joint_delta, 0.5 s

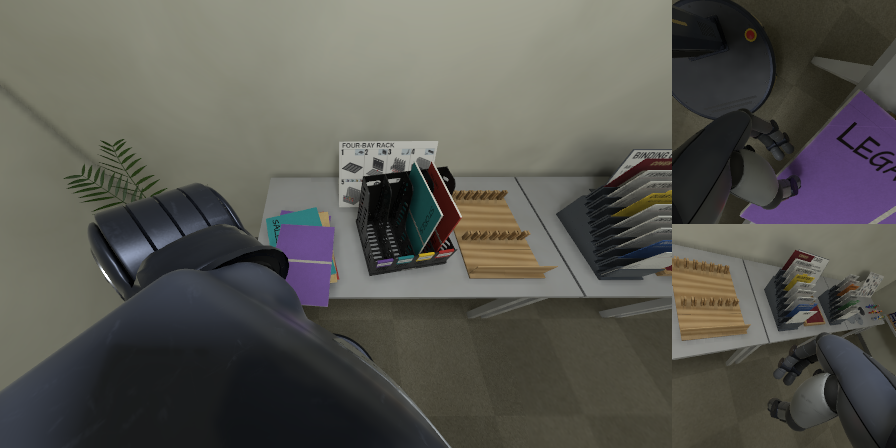R joints 79 76 -62 110 74 -82 35, 513 -382 1310, -9 0 -100, 99 -5 -9, 22, tips 15 28 124, 23 65 125, 6 65 125, -10 40 66, -22 39 60. L joints -17 44 -73 96 -33 -60 -58, 138 285 785, 80 36 -48, 44 20 88, 26, tips 15 -26 124, 24 -67 125, 6 -67 125, -10 -40 66, -22 -39 60. Torso joints 927. Base. Head 43 57. Camera 101 48 1625, 39 37 -84, 68 -73 0

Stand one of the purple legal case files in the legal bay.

R500500500500500500500499t500500500r500500500l500500499 L510511505501514513494487t500493500i500507500m500509500r500499500l500500500 B500500500
